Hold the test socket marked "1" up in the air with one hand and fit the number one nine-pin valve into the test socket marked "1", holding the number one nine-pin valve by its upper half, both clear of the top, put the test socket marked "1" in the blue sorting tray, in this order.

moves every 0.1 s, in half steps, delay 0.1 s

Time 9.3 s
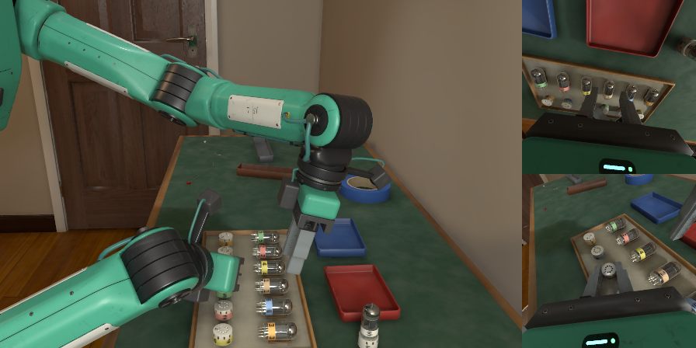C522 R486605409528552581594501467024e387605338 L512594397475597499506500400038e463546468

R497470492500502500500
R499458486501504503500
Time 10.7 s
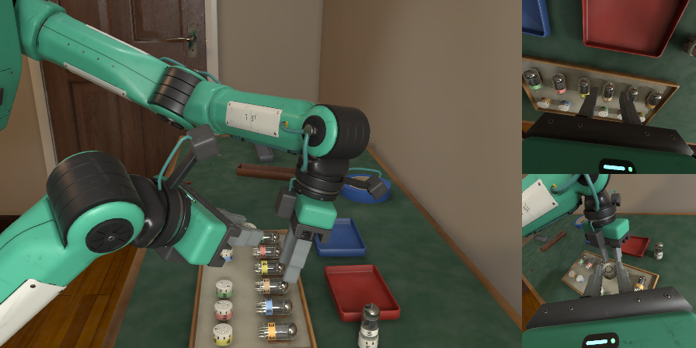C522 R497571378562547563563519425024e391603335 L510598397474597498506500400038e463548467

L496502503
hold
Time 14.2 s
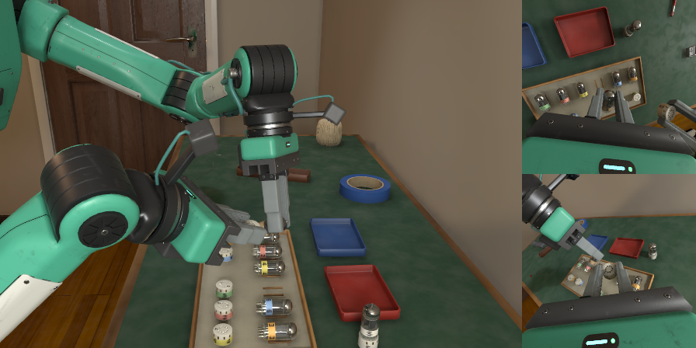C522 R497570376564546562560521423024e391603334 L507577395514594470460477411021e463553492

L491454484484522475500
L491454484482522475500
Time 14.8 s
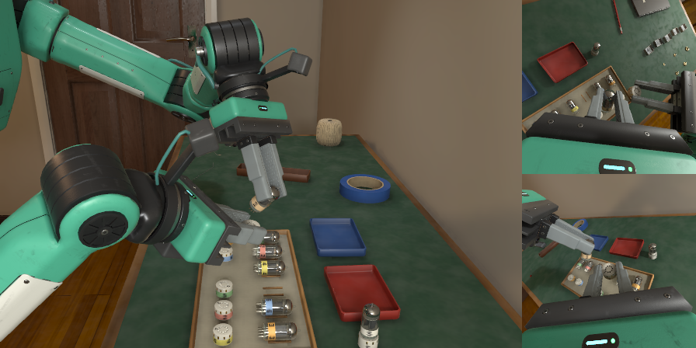C522 R497570376564546562560521423024e391603334 L504562389528580447433477429021e463554499

L483458468482522475500
L481460463483522477500
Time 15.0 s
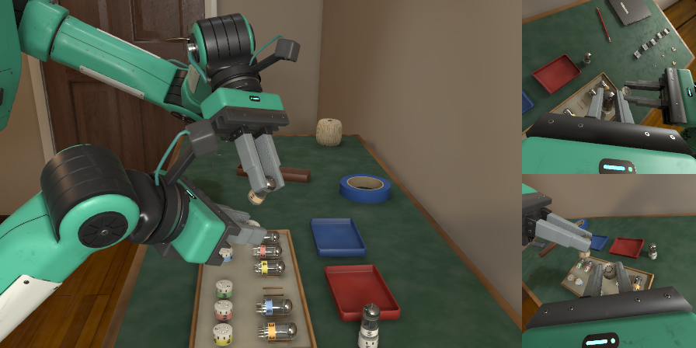C522 R497570376564546562560521423024e391603334 L503559386531575441427479435021e463554500

L482460461484522475500
L481462463482522475500
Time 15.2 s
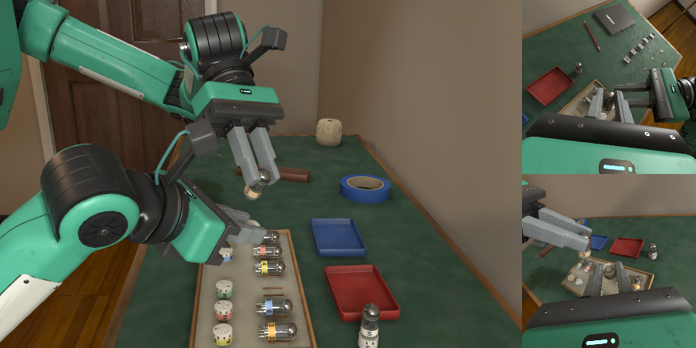C522 R497570376564546562560521423024e391603334 L501554381532567433419483444021e462555500

L484474467482522475500
L486488470484522475500
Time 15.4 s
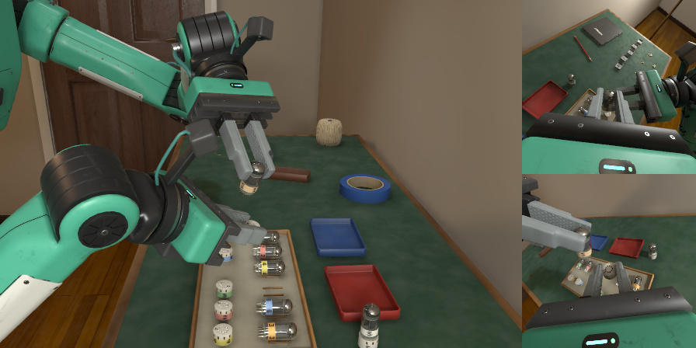C522 R497570376564546562560521423024e391603334 L499551377532559426413488452021e461556500

L491506475484520478500
L495518479485518481500
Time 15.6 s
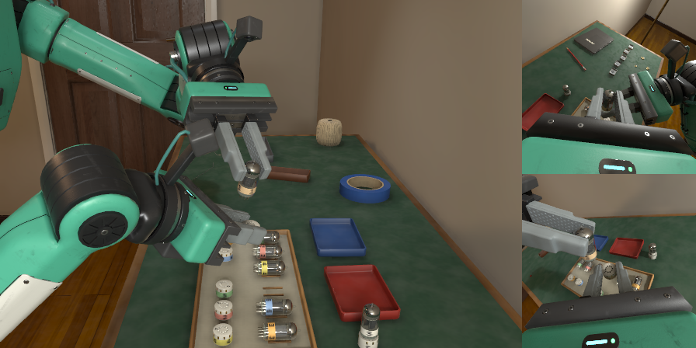C522 R497570376564546562560521423024e391603334 L499551374531552421409493460021e460559500

L496520486489512487500
L497514494493506492500
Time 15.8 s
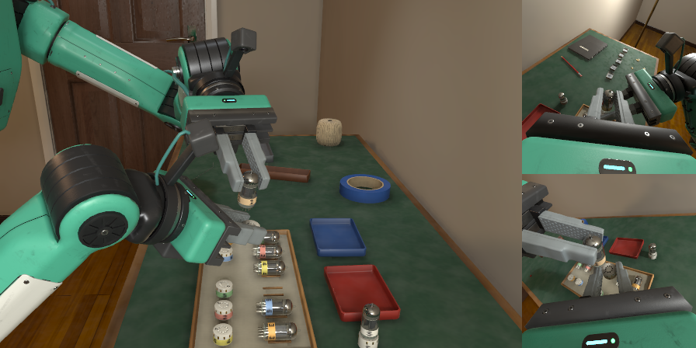C522 R497570376564546562560521423024e391603334 L498553372530548417407496464021e459561501

L498508499
hold
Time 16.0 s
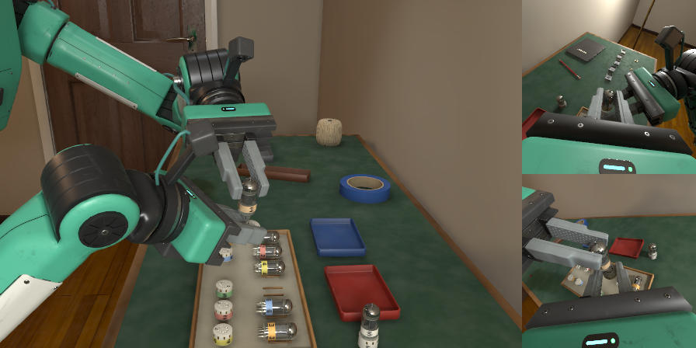C522 R497570376564546562560521423024e391603334 L498555372530545416406497465021e458562501

hold
hold
L499498502500502500500
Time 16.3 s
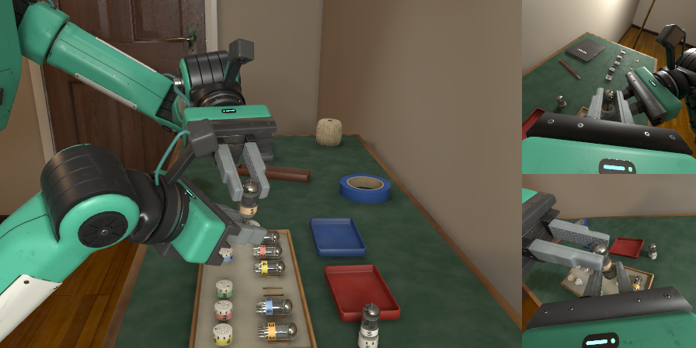C522 R497570376564546562560521423024e391603334 L498555372530545416406497465021e458563501

L499500502
L501504503500502500500
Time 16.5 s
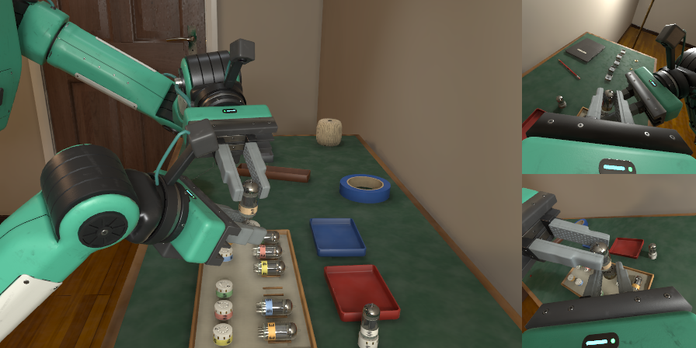C522 R497570376564546562560521423024e391603334 L499555372529545416406497466021e458563501

L503508504500504500500
L503508504
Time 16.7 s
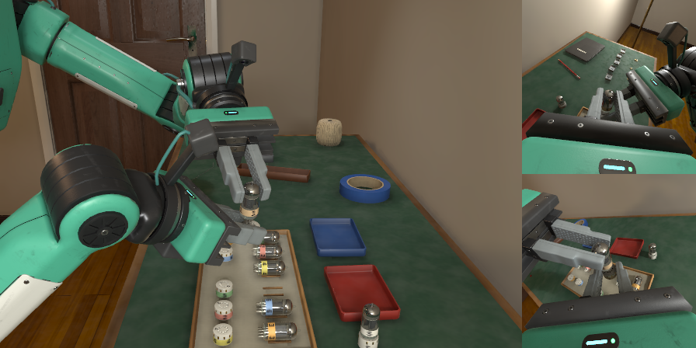C522 R497570376564546562560521423024e391603334 L499556372528546415405497467021e458562502

L500508504500502500500
L498508504
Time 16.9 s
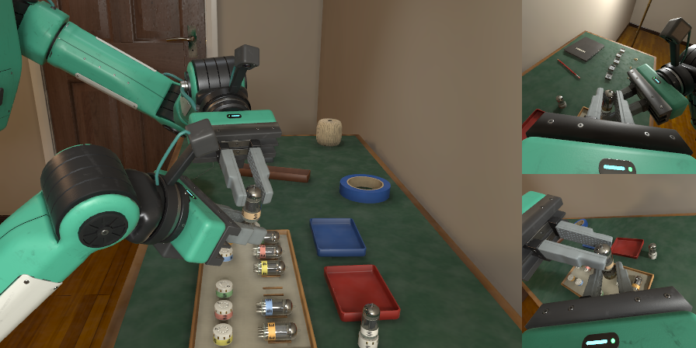C522 R497570376564546562560521423024e391603334 L499557372527546415405497468021e458562502

L498504504
L496502503
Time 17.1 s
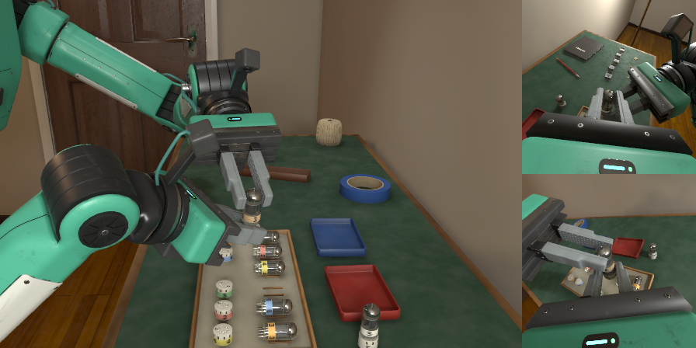C522 R497570376563547562560521423024e391603334 L499558372527546415405497468021e457563502

L496502503
hold
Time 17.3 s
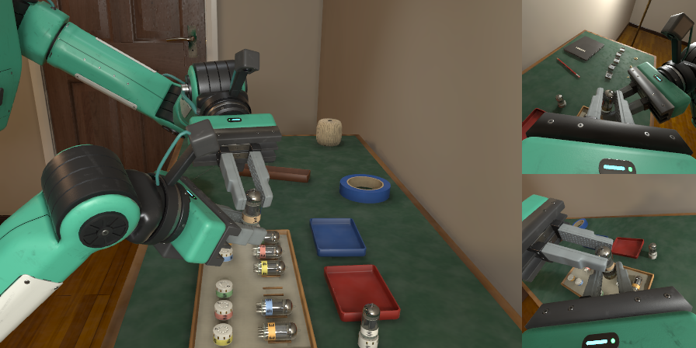C522 R497570376563547562560521423024e391603334 L499558372527545415405497468021e457563502

hold
L496504503
L496508503504502500500
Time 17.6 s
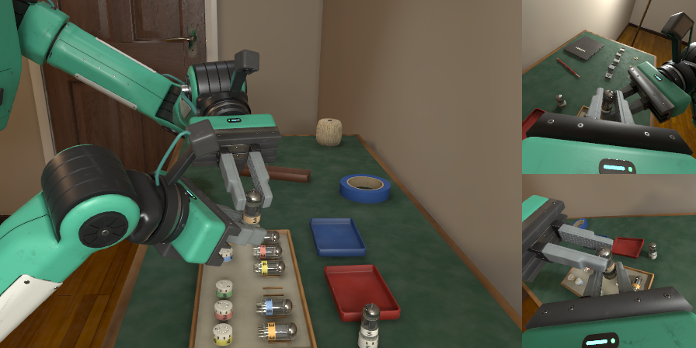C522 R497570376563547562560521423024e391603334 L499558372527545415405497468021e457563502

R499496502501502498500 L496512503
L495516504
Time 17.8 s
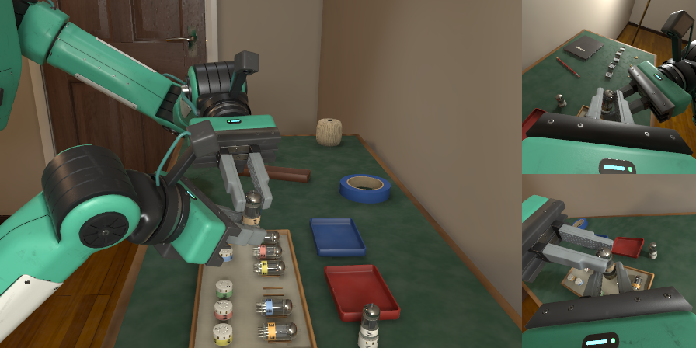C522 R498570376564547561559521422024e391603335 L499559372527546415405498469021e457563502

R497492501502500496500 L494518506504500502500
L495522504
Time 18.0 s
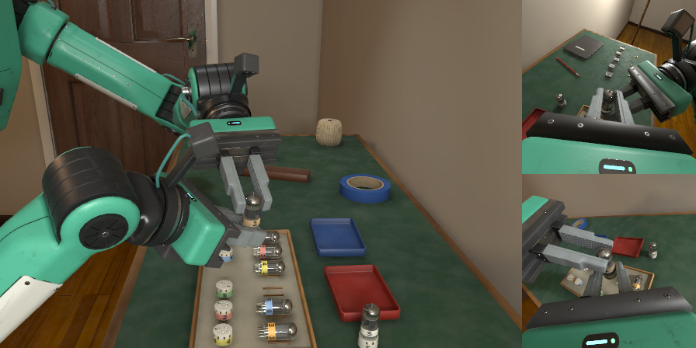C522 R497571377564547562560521423024e391603335 L499560373527546415405498469021e457563503

L495524504
L495528504
